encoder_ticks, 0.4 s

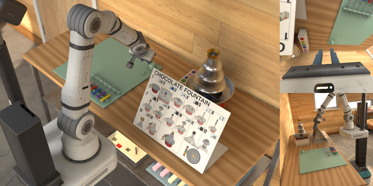R joints -9 13 125 40 15 -42, 560 116 245, 47 24 -85, -29 95 11, 26. Torso joints 532. Base. Camera -453 -906 1384, 50 53 -68, 71 -71 -3
1946,2191,3474,2498,2218,1569,26,532,0,0,2048

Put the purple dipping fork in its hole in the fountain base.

1766,2209,3604,2641,1936,1747,26,532,0,0,2048
